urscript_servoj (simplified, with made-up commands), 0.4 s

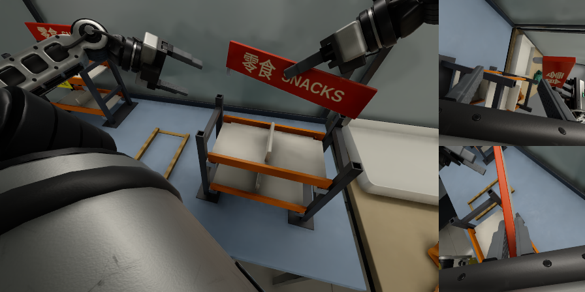R joints 89 -6 -69 55 -70 74 -34, 461 202 355, -20 70 -68, 98 12 -16, 11. L joints 114 125 -105 120 -58 53 30, 346 413 302, 73 -49 -47, 27 -44 86, 84. Torso joints 442. Base. Head 45 49. Camera 95 55 532, 46 46 -75, 71 -71 0
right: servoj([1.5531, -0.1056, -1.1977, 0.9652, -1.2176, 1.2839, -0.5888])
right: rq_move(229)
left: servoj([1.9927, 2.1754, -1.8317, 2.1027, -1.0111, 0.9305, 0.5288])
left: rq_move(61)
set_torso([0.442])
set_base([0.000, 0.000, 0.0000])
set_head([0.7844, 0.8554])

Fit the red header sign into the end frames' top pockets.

right: servoj([1.5983, -0.1966, -1.1621, 0.7986, -1.1742, 1.4502, -0.9263])
right: rq_move(255)
left: servoj([2.0135, 2.2384, -1.8358, 2.0331, -0.9288, 1.0823, 0.3537])
